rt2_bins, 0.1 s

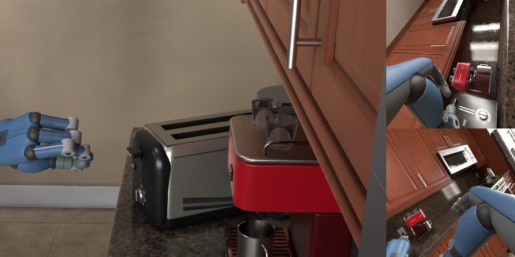R 581 -239 203, 42 85 -32, 90 -33 30, 154, tips 26 -17 196, 37 167 199, 7 168 200, -22 168 194. L 782 235 135, 57 79 -21, -69 33 -64, 12, tips 29 -48 176, 31 -102 178, 11 -70 119, -19 -64 107. Camera 1788 -504 702, -64 67 -37, 72 70 2

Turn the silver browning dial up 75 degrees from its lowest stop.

0 128 128 128 128 128 128 0 128 128 128 128 128 128 128 128 128 128 128 128 136 133 117 128 128 128 235 128 128 128 128 128 128 128 128 128 128 128 128
